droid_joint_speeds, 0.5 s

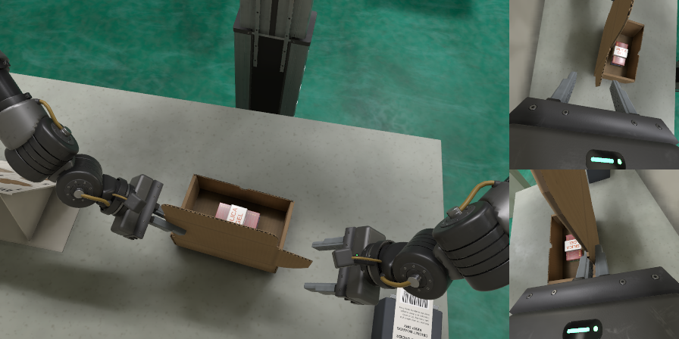R joints 63 31 -103 81 -23 16 48, 516 -68 169, 2 77 -64, 100 -2 0, 6. L joints 72 41 -92 83 -51 16 40, 549 200 241, -1 -59 -81, -100 2 0, 62. Torso joints 939. Base. Camera 721 106 943, -42 -7 -90, -22 97 3

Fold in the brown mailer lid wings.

[0.00, 0.00, 0.00, 0.01, 0.00, -0.01, 0.00, 1.00, -0.21, -0.16, -0.03, -0.24, 0.14, -0.06, -0.14, 0.43, 0.001, 0.000, 0.000, 0.002]
